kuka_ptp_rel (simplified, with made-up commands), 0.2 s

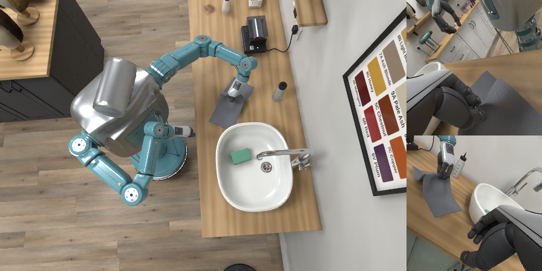R joints 89 4 -78 125 54 -88 78, 313 116 1046, -7 12 -99, 76 65 2, 25, tips 15 26 124, 21 66 125, 4 67 125. L joints -4 69 25 97 108 -96 -75, 346 453 967, 0 -3 -100, -17 99 -3, 0, tips 17 -35 124, 21 -50 126, 4 -49 126. Torso joints 306. Camera 671 -85 2260, -22 20 -95, 75 66 -4

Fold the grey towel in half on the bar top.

R: GRIP(25.3)
L: PTP_REL {A1 1.23, A2 1.85, A3 1.73, A4 0.20, A5 2.13, A6 -2.05, A7 2.23}
